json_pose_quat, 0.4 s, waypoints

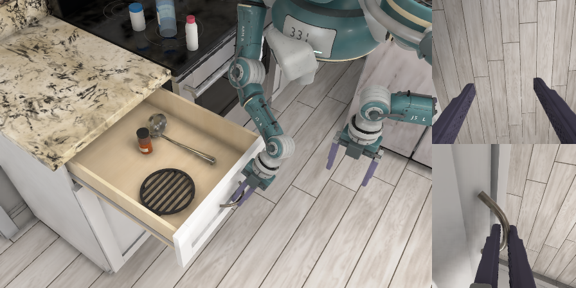R 337 -42 54, 34 -31 -89, 2 95 -32, 9. L 225 198 236, 0 0 -100, 0 100 0, 80. Camera 883 273 999, -54 -39 -75, -57 82 -1
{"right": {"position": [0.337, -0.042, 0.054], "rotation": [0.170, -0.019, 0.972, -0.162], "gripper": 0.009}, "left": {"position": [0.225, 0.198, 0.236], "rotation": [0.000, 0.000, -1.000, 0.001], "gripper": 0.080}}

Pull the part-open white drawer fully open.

{"right": {"position": [0.337, -0.040, 0.053], "rotation": [0.169, -0.019, 0.973, -0.156], "gripper": 0.000}, "left": {"position": [0.225, 0.200, 0.236], "rotation": [0.000, 0.001, -1.000, 0.000]}}
